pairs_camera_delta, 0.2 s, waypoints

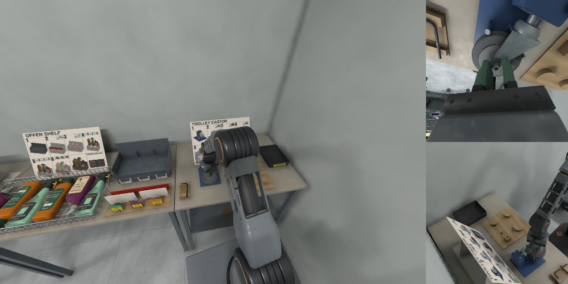R -20 176 826, -1 77 63, 75 -41 51, 21. Base. Camera 1582, 0 -78 -63

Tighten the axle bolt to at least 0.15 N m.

position x=+0 y=+0 z=+0 rotation rx=+0.0 ry=-5.0 rz=-4.1 | base forward=+0 left=+0 turn_left=+0.0
